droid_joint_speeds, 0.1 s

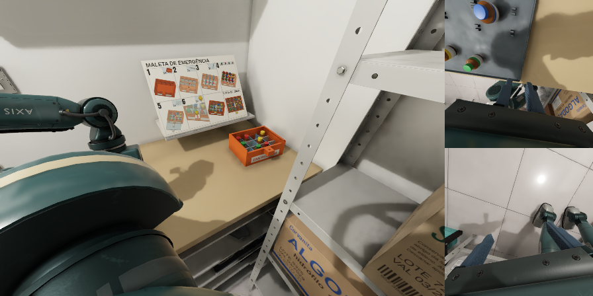R joints -58 4 8 81 -158 25 -39, -104 -301 478, -1 0 -100, -31 95 0, 110. L joints 59 144 -74 137 -60 78 -120, 106 422 976, -9 -26 -96, 94 -33 0, 27. Torso joints 370. Base. Head 46 35. Camera 91 63 1314, 57 58 -58, 72 -70 0

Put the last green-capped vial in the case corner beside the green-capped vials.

[0.00, 0.01, -0.01, -0.01, 0.01, -0.01, 0.00, 0.00, 0.00, 0.01, 0.00, 0.01, 0.00, 0.00, 0.00, 0.75, 0.000, -0.004, -0.004, 0.57, 0.00, 0.00]
